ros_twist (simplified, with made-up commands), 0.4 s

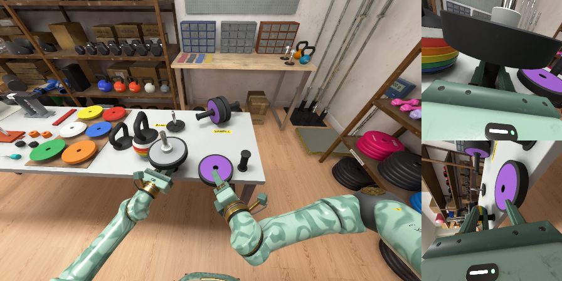R 407 -6 86, 89 36 -28, -9 -46 -89, 58. L 496 194 52, 94 -33 1, -33 -94 -1, 29. Base. Head 4 45. Camera 136 5 546, 71 5 -71, 7 -100 0

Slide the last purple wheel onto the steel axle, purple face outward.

right_twist: {linear: {x: -0.024, y: -0.013, z: -0.088}, angular: {x: 0.62, y: -0.20, z: -0.29}}
right_gripper: {position: 0.058}
left_twist: {linear: {x: 0.000, y: 0.000, z: 0.000}, angular: {x: 0.00, y: 0.00, z: 0.00}}
left_gripper: {position: 0.001}
cmd_vel: {linear: {x: 0.000, y: 0.000}, angular: {z: 0.000}}
head: {pan: 0.00, tilt: 0.00}
